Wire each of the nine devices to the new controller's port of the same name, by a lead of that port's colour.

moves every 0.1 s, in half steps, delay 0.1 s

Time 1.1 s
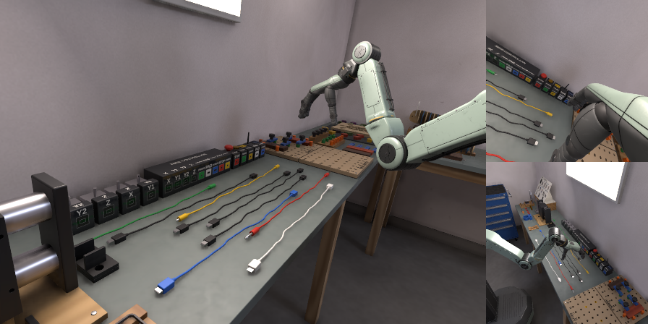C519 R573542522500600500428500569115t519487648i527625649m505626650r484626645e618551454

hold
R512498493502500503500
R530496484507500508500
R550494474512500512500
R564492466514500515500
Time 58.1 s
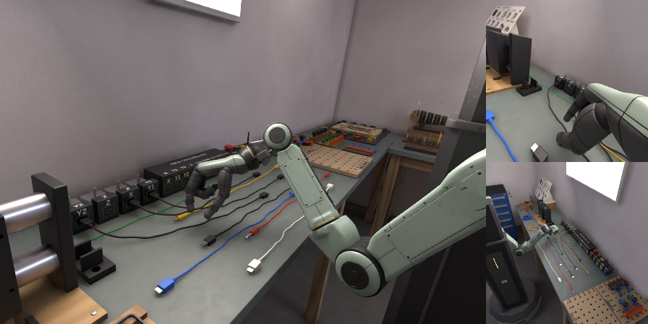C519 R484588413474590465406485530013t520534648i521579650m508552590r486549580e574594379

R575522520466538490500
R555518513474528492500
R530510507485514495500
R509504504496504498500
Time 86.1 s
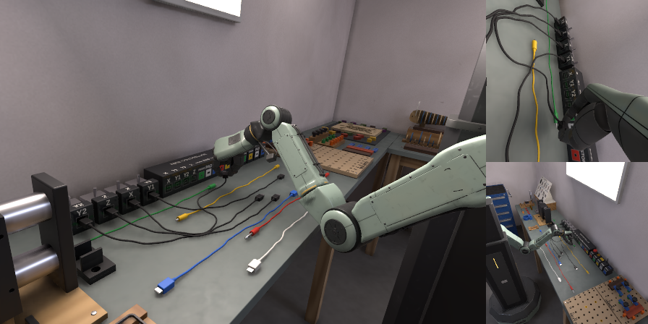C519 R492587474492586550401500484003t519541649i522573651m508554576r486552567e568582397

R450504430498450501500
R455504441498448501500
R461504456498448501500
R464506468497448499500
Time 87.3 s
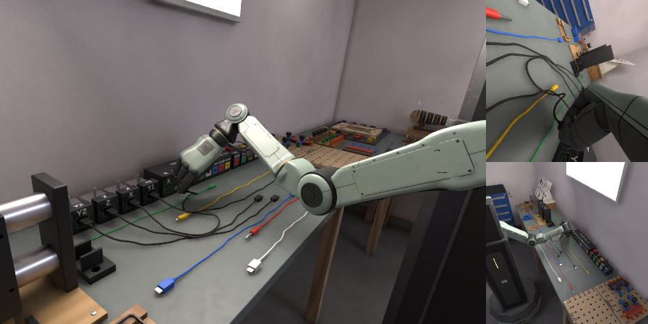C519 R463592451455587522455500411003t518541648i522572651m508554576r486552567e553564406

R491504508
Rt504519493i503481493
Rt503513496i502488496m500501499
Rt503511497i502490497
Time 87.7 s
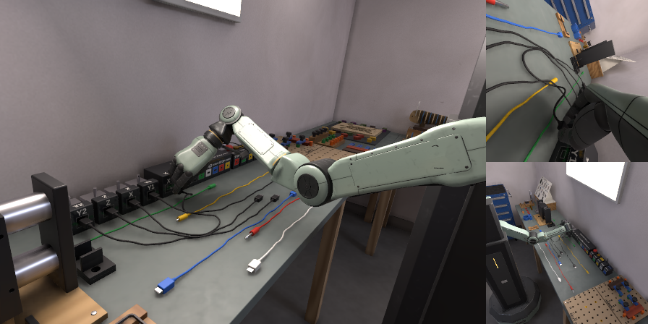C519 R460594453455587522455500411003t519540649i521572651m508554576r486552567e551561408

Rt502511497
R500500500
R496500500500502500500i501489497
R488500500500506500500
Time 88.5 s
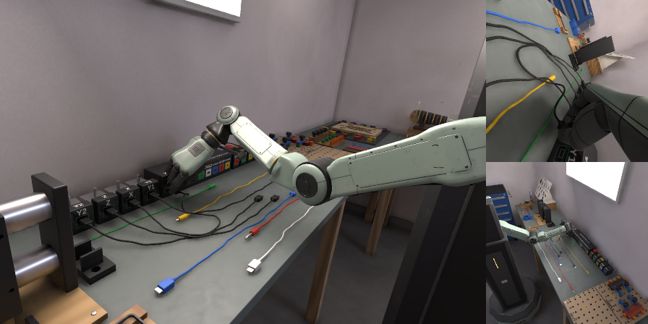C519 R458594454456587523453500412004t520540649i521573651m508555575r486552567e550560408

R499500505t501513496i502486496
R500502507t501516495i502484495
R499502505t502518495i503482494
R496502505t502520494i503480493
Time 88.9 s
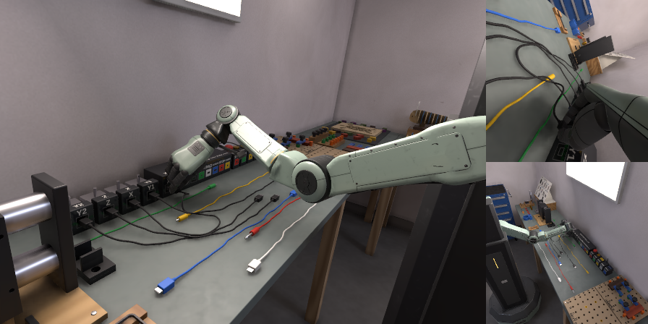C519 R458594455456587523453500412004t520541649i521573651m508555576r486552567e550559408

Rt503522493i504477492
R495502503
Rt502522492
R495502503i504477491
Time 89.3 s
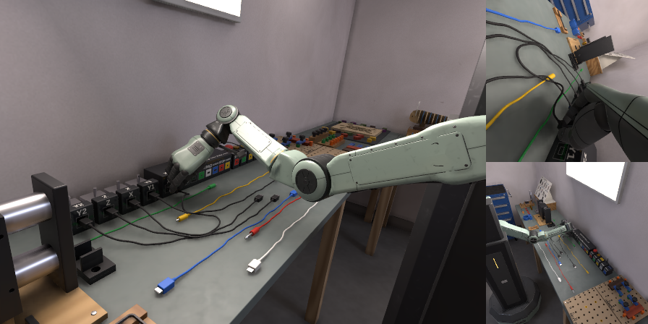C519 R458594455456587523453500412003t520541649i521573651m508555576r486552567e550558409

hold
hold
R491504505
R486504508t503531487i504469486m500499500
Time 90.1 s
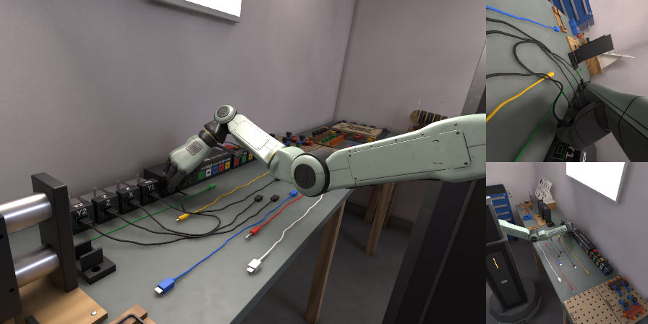C519 R456594456456587523453500412002t522542648i521573650m508554576r486552567e548555410

Ri506464483
R487508513
hold
hold
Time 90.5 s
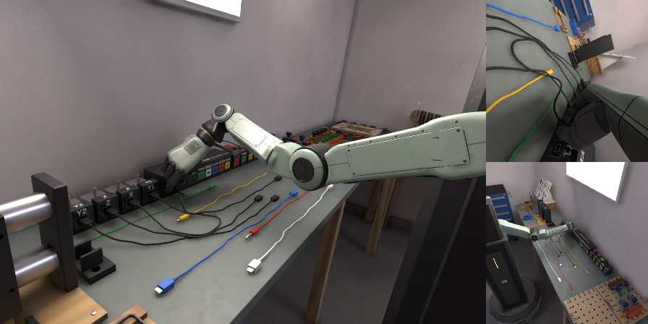C519 R455594456456587522455500411001t525543648i522574651m508554576r486552567e547553410

R491508508501504502500
R496506505501506502500
R501506502501506502500
R503504498
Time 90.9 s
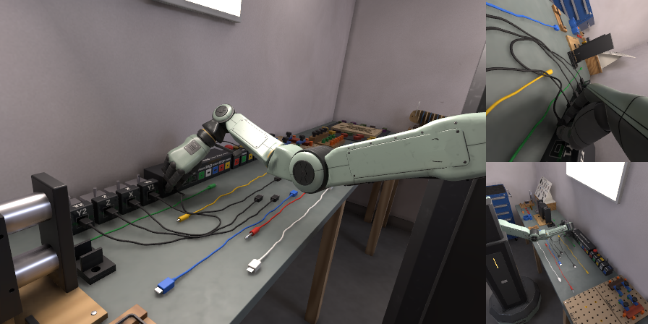C519 R455594456456587523453500412001t524543648i522574651m508554576r486552567e548555410

R504504500500504500500
hold
hold
R503502501t502525491i505472489
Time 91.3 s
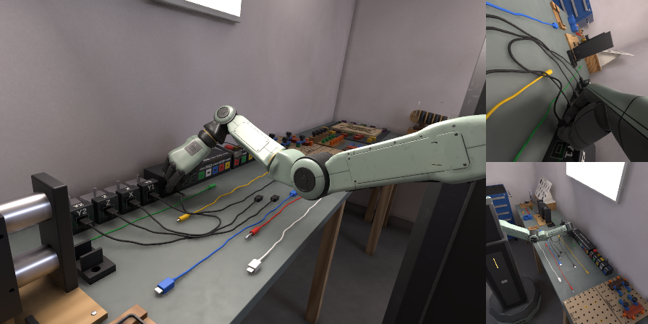C519 R455594456456586524451500413002t522543648i521574651m508554576r486552567e549557408

R503500501t500509497i501490497
R503500501t499500500i497500500
R506496499t498500500i495501500
R512474497t500500499
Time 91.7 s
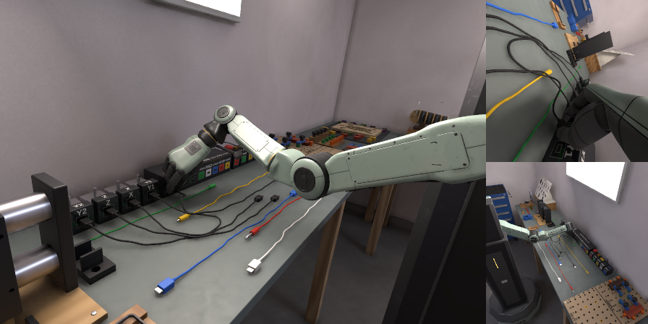C519 R455594456456587524450499413004t522542648i523575651m508554576r486552567e549557408

R521456496502502499500t500500499i499500499
R538464505502516499500t500497500i499502499m500500501r500500501
R552484513500532500500t499492501i499505499m500500502r500498506
R558494519498540501500t498491501i499505500m500499508r500497508
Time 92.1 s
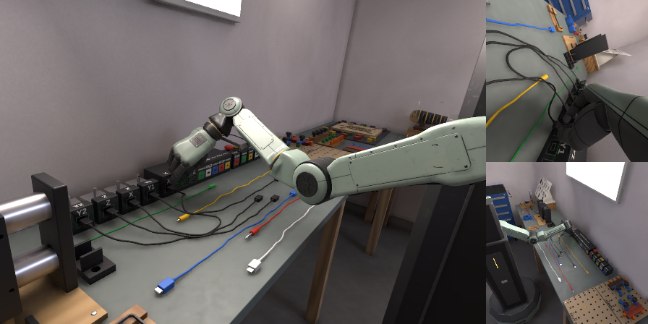C519 R461587456458586528446501416005t522541648i521576651m508554576r486552568e552561407

R570496527498546501500i499503500m500499506r500498508
R584498533500554500500m500497506r500499506
R590498541500562500500m500498505
R589498546499566498500r500500502
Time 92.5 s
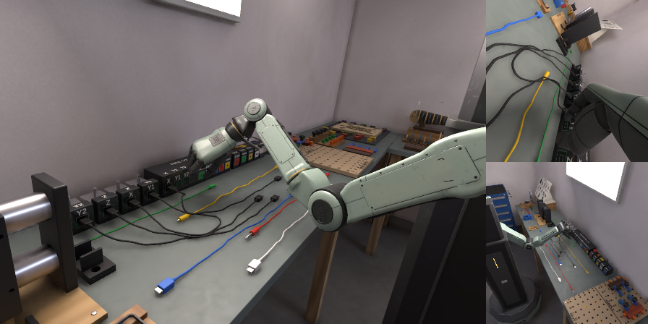C519 R477586462470586540420500440015t520532649i520581650m508552583r486548577e562575402

R588500552499568498500
R586498553502570499500m500501502r500500501
R589498554502570499500
R587498555502568499500
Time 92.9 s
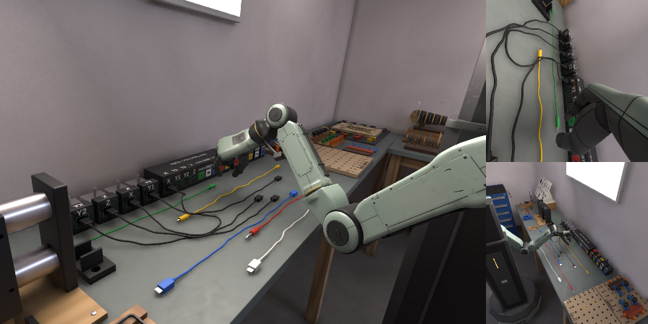C519 R498586474493587549401499488015t520532649i520581650m508551587r486548579e571584396

R585498551501564497500m499501501
R581498549501562497500
R571498543501554497500m500501501
R556498534501542497500
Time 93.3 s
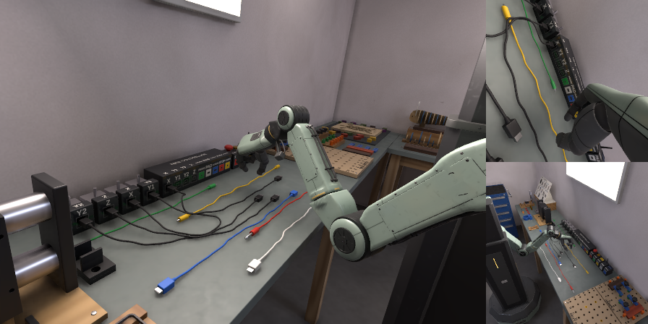C519 R518585485518587546407499537015t520532649i520581650m508552589r486548580e574586395

R534500521502526499500
hold
R501500502
hold
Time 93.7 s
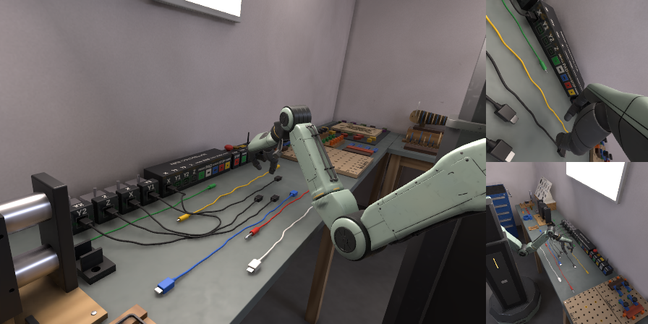C519 R527585489527587542417499556016t520532649i520581650m508552589r486548580e575586395

hold
B494500500
B482500501
B469500501
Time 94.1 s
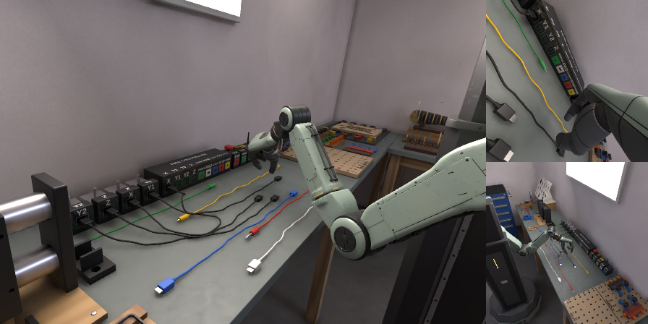C519 R527585490528586542417500555016t520532649i520581650m508552589r486548580e575586396

B460500501
B457500501
B461500501
B472500501
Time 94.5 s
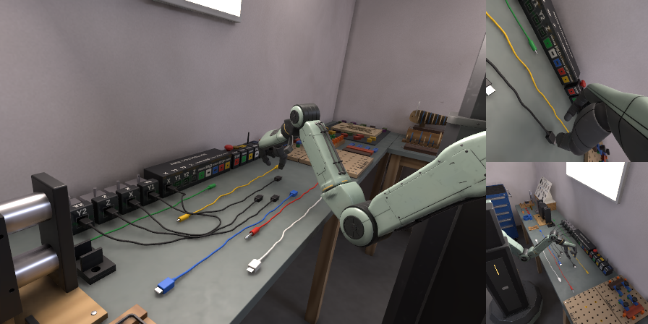C519 R537585505527587542417500555016t520532649i520581650m508552589r486548580e584586409

B486500501
hold
hold
hold
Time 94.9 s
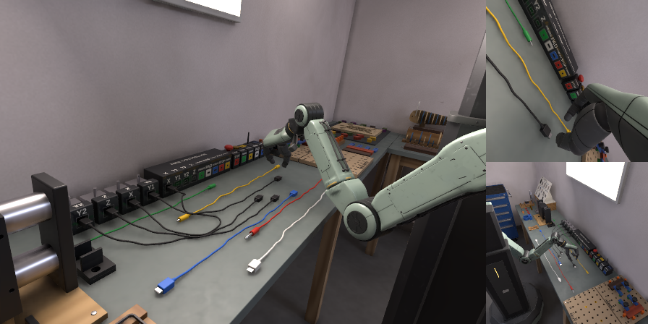C519 R540585509527587542416500555016t520532649i520581650m508552589r486548580e589586416

hold
R501516502
R501530502
R501534502
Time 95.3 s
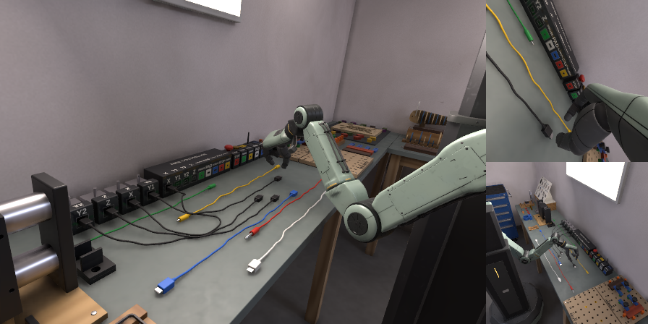C519 R540587509527587542416500555016t520532649i520581650m508552589r486548580e589586415

R501530502
R501516502500502500500
hold
hold
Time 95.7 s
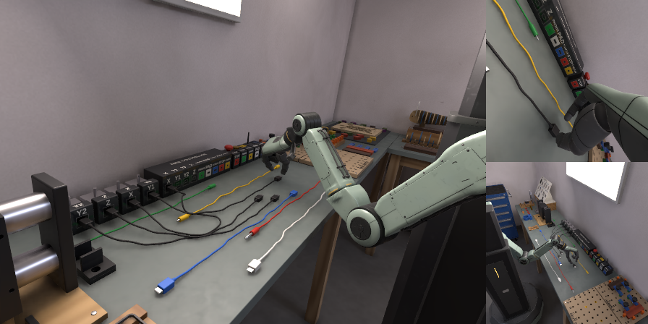C519 R540592510528587542417500556016t520532649i520581650m508552589r486548580e591588413

R503514505
R506526510500504500500
R507528508
R504524502
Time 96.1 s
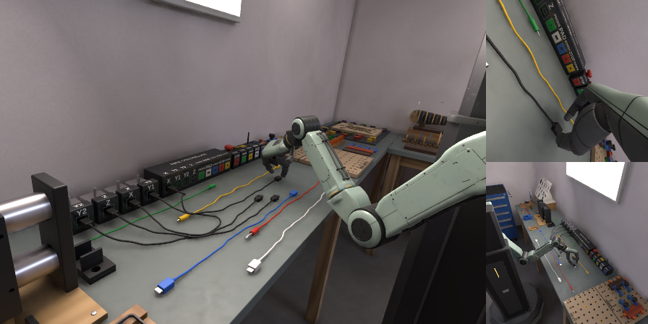C519 R541596511528587541418500557016t520532649i520581650m508552589r486548580e591589412

R501522502
R501520502
R500512500
hold
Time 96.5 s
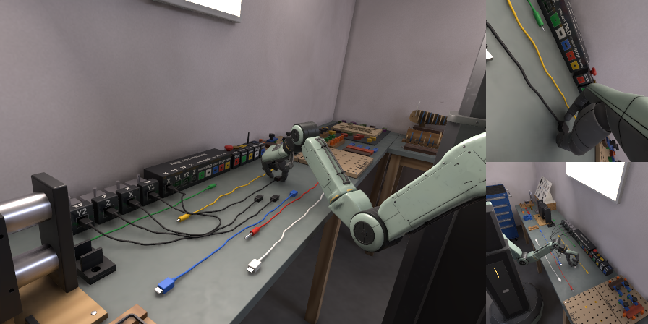C519 R541600511528587541418500557016t519532649i520581650m508552589r486548580e592590411

hold
Rt500503500i501495500
Rt500505500i501494500
Ri501493500
Rt500504500i501492499
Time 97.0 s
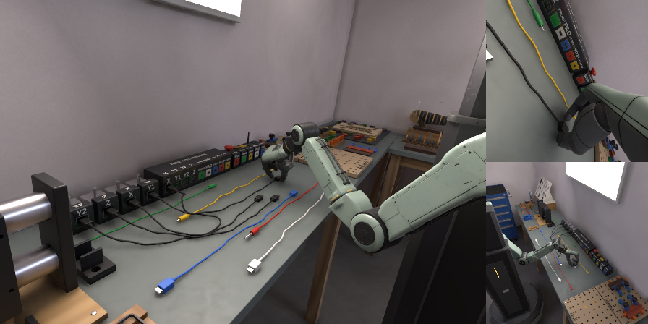C519 R541600511528587542418499557011t519535649i520579651m508552589r486548580e592590411

Rt500504500i501491499
Rt500504500i501492499
Rt500504500i501493500
Rt501507498i502491497m500500499r500500499
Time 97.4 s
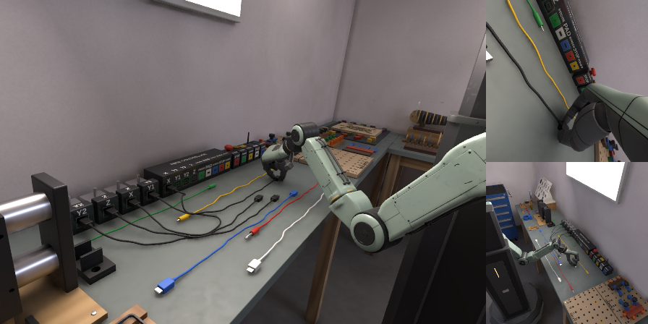C519 R541600511528587542418499557006t520538649i521574651m508552589r486548580e592590410

Rt501514495i503483494m500500496r500500496
Rt502521492i504477491
Rm500500496r500500496
Rt502520493m500500496r500500497
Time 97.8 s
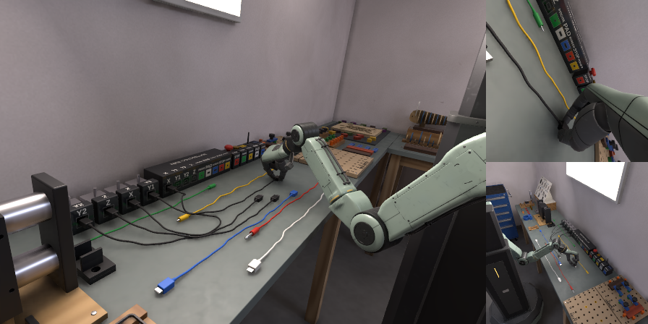C519 R541600511528587542418499557003t519540648i521573650m508552586r487548576e592590410

Ri504477491m500500496r500500497
Rm500500496r500501497
hold
R503492501m500500496r500501497
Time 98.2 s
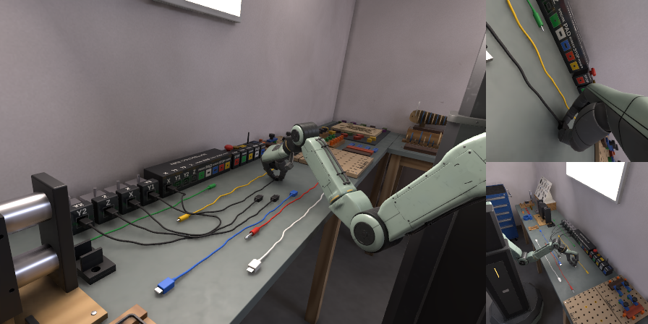C519 R541600511528587542418499557003t519541648i521572650m508553581r486549572e592590410

R503468501
R489448490500496500500t502518494i503481493m500501497r500501497
R468448470500490500500t502511497i502487496m500501498
R445462452499482498500t502509498i502489497m500501498r500501498
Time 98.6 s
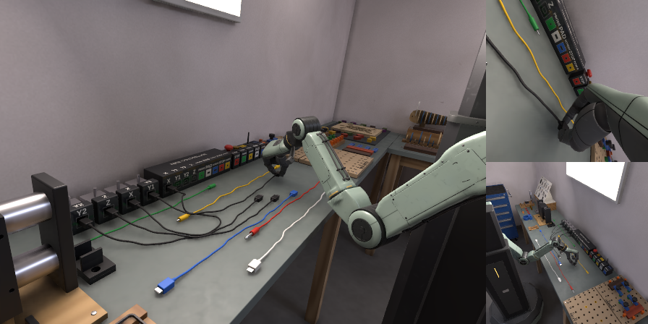C519 R540594511528587542417499556003t519540648i521572650m508553577r486550569e591589412

R429476440499476498500r500502499
R427486437500468500500
R431494437500458500500t501511497
R434498437498452501500t502514496i502486495
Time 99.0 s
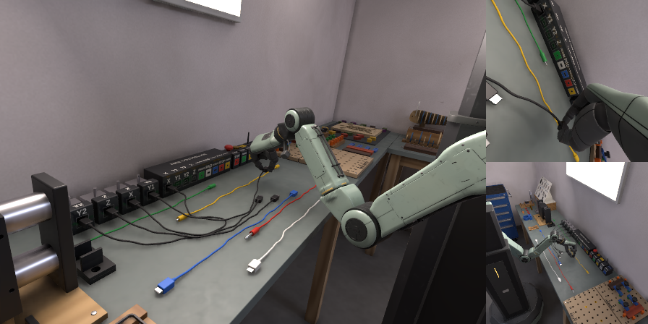C519 R526588499520586546408500540005t520539649i522572651m508554575r486552567e586588410

R432500438498448501500t502516495i502484494
R433502440498448501500t502518495i502482494
R433502440498450501500t502520493i503481493
R433500440498450501500t503522492i504479492
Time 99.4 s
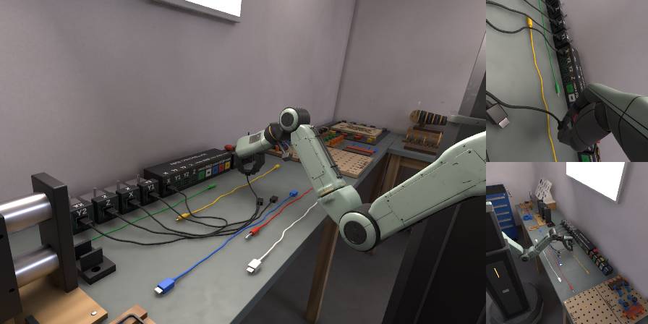C519 R510588485502586550400500503004t520539649i521572650m508554575r486552567e584588408

R433498440498448501500i504478492
R431500441498448501500t503521493
R431504444498450501500
R439504450498450501500
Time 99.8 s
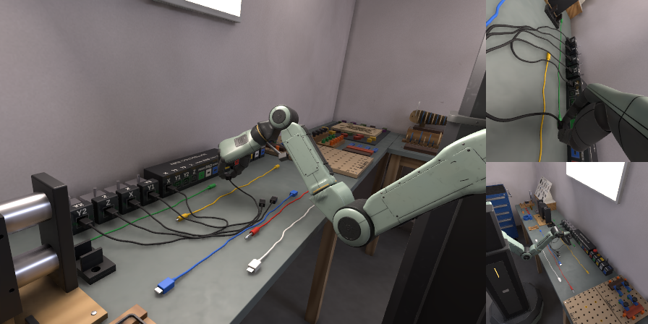C519 R494587471483586547406501465003t519540648i522572650m508554575r486552567e579585409

R454504463498450501500
R463506473498450501500
R465508477498448501500
R464508480498450501500
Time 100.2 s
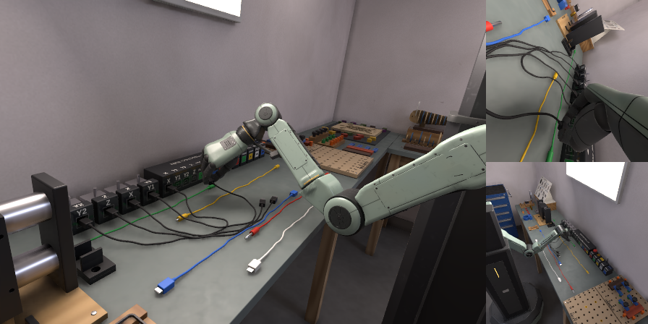C519 R482589462467587537426501432003t519540648i522572650m508554575r486552567e573579413

R466508483498454501500
R467510492500466500500
R465514505500484500500
R465516512
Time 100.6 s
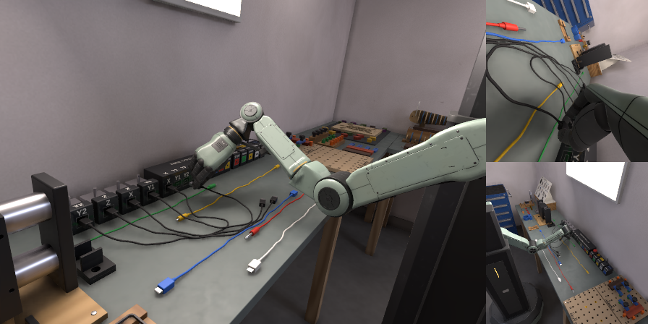C519 R473591458456587524453500412003t519540648i522572650m508554575r486552567e566570418

R466516518500500500500
R475512517
Rt504521493
Rt504518494i502481493
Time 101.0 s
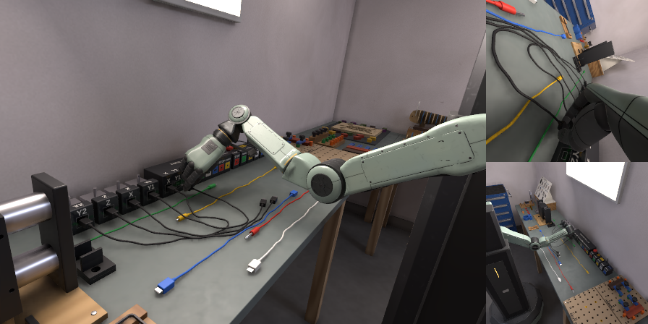C519 R466594461456587522455500411003t519540648i522572650m508554575r486552567e562564421

R502498499t503511497i501487496
Rt502509498i501490497
hold
R495502499500502500500
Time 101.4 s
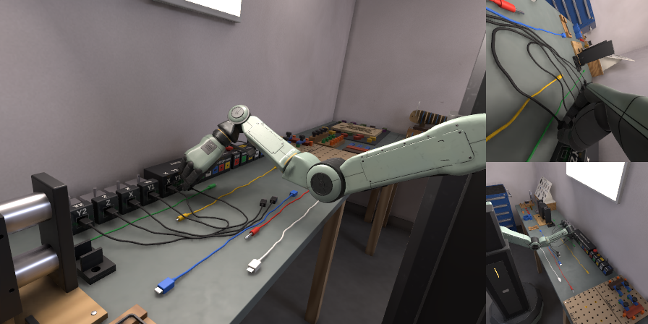C519 R466594461456587523455500411005t521539649i521572650m508554575r486552567e562564421

R490500499500504500500
hold
R497500499
hold
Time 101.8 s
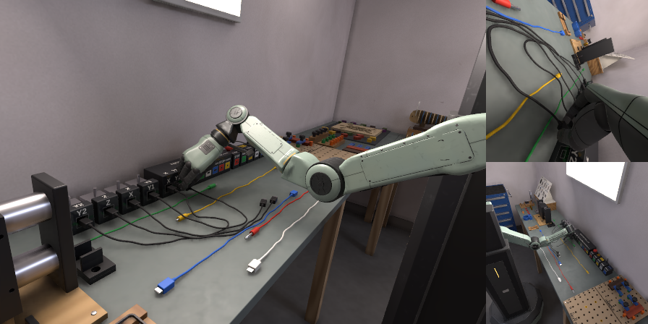C519 R465594461456587524453500412005t521539649i521572650m508554575r486552567e561564421

hold
R498496497
R493496497500502500500
R491496501
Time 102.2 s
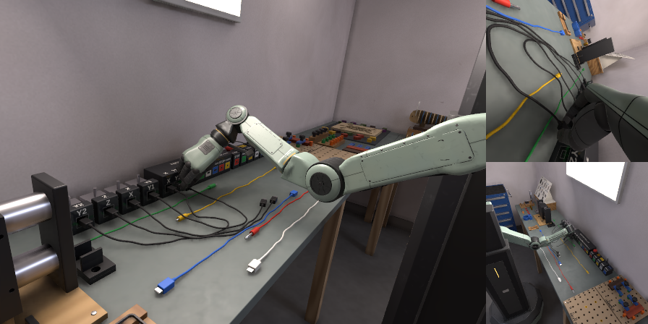C519 R464594461456587524453500412005t521539649i521572650m508554575r486552567e561564421

R493498504
R496500505
R499500505t501512497i502489497
R499500505t501514496i502487496
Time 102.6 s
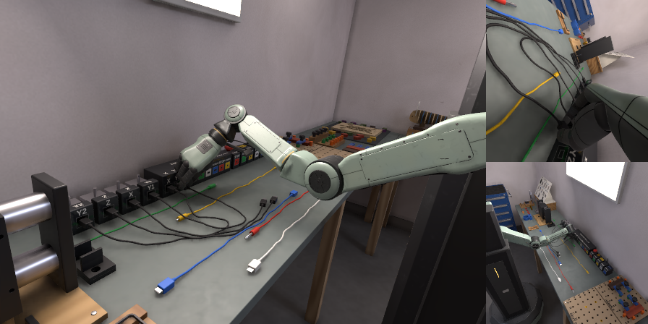C519 R463594462456587524453500412005t521539649i521572650m508554575r486552567e560562421

R498500508t501516495i502485495
R497500507t502518494i503482494
R497500502t502515495i503484495
Rt502517495i503482494
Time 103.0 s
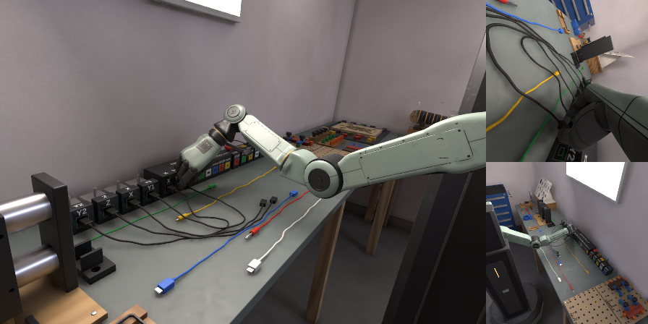C519 R463594463456587524453500412004t521540649i521572650m508554575r486552567e560561422

R497502502t502519494i503480493
Rt502521493i503478492
hold
hold
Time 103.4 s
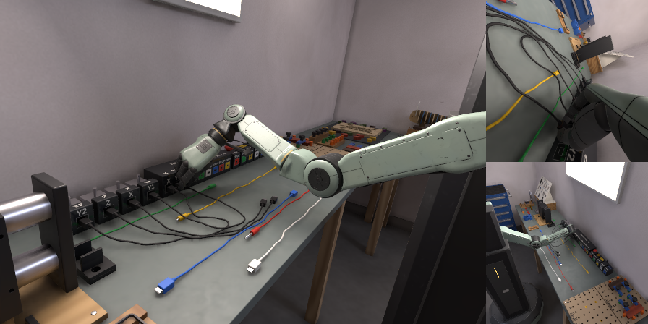C519 R463594463456587524453500412004t521540649i522572650m508554575r486552567e560561422

R491502505
R488502507t503530488i506469487m500500501r500499500
R486502508t503533486i506467485
R484500512501498502500t503534485i507466484
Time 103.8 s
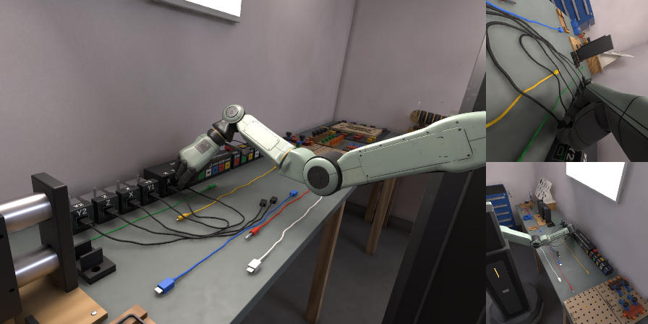C519 R462594463457587523453500412003t521540648i521572650m508554575r486552567e559560422

R482502513
R482504513t502532486
Rt500531487
hold
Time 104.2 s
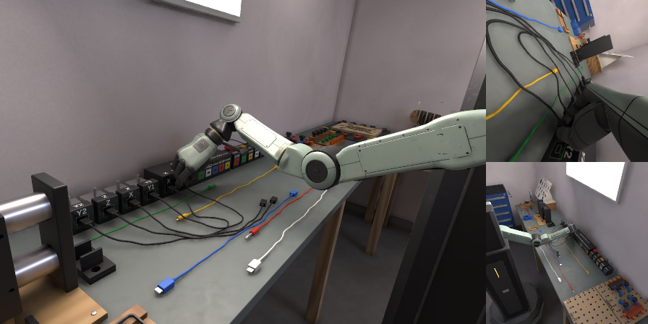C519 R460594464456587523454500411002t524542648i521573650m508554576r486551567e557557423

hold
R492502507501502502500
R497502502501504502500
R502500499501506502500
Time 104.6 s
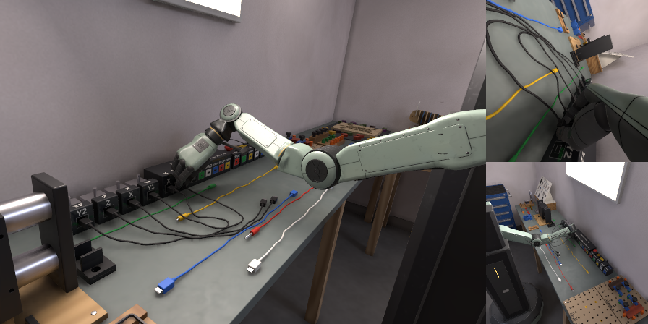C519 R460594464456587523454500411002t524542648i521573650m508554576r486551567e557557423

R505500497501506502500
R505500497t502532486m500500499
hold
hold
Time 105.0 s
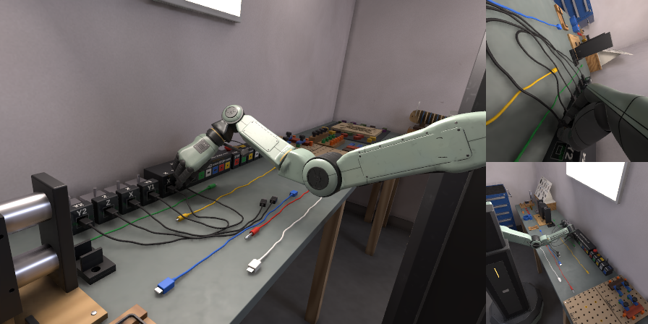C519 R460594463456586525451500413003t522541648i521572650m508554576r486551567e559561422

R504498500t501517494i503481493
R504496500t499500500i500499500m500500501
Rt500499500i500501500
R505492497
R511472495t500500499i500500499
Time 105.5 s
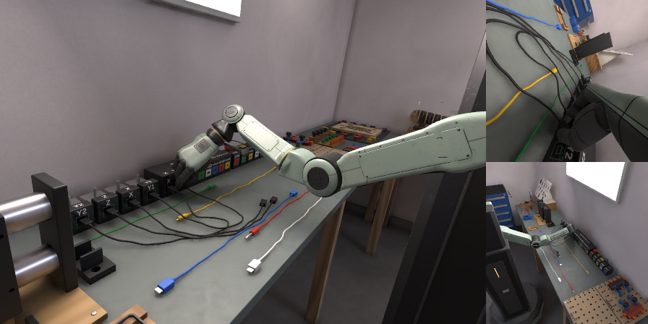C519 R461594463456586525451500413006t521540648i521575651m509554576r486551567e559561422

R522456494499502498500t500499500
R540464497496516498500t500495500i500504500m500499502r500499502
R558482502495532499500t499493501i499506500m500498505r500498506
R562490506493536500500m500497506r500499506
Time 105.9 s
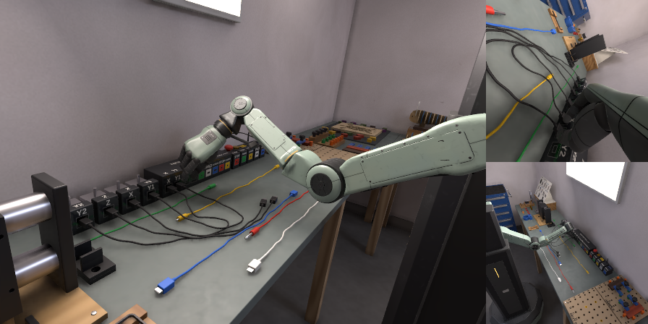C519 R468587462459587527443499417009t521537648i521577650m509553578r486551569e562564421

R558494507492534498500t499497501m499500508r500499507
R546498507493528497500t499499500r500499506
R525500503497514499500m500502504r500499505
Ri500499500m500500503
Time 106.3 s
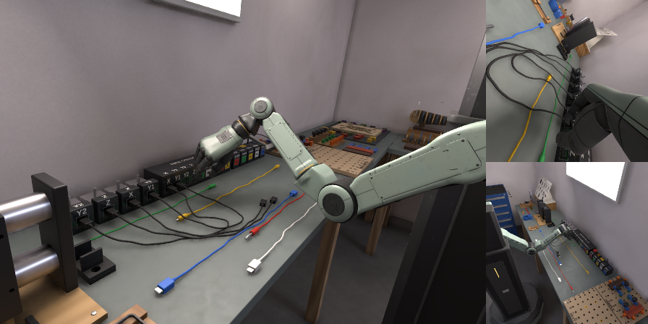C519 R480585464467589532426496433015t520533649i520581650m508552586r487549578e570575417

Rm500500503
hold
Rt499499500i500501500
Rt499493502i499509502
Rt499478503i499524502
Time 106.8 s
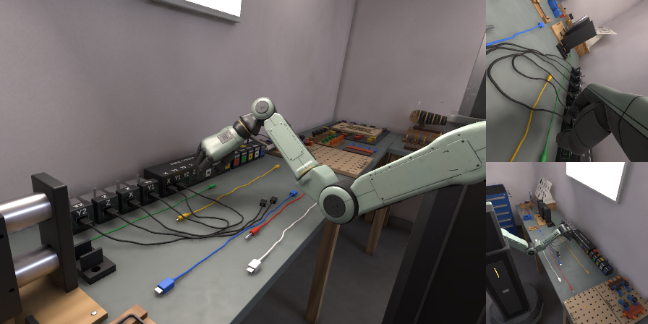C519 R480585464467589532426496433015t520533649i520581650m508552589r487548579e571576416

Rt500465500i499535499
Rt500464497i500532497
Rt501476496i501520496
hold
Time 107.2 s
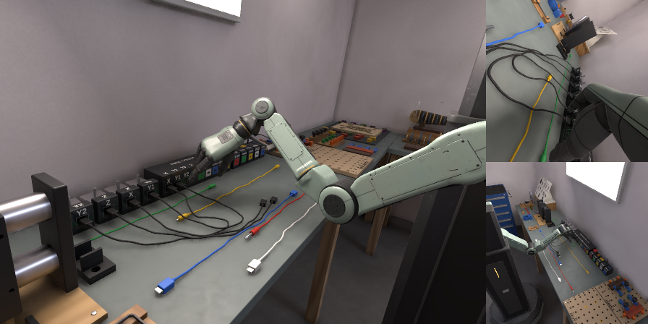C519 R480585464467589532426496433068t519498650i519617651m508552589r487548579e571575416

hold
Rt500499500
Rt500505501i500499500
R497502490497512499500t500509501i500495501
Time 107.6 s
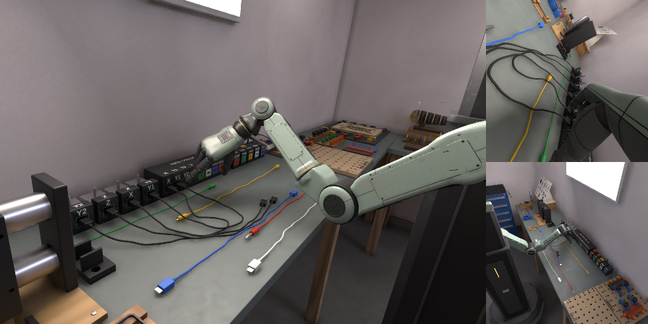C519 R480585464467589532426496433082t520487647i520623649m508552589r487548579e571575416

R490502476495530499500t500512501i500493500
R483504461492546498500t500510500i500494499
R480504451491558496500i500494499
R479506447489564497500t500503498i500493499
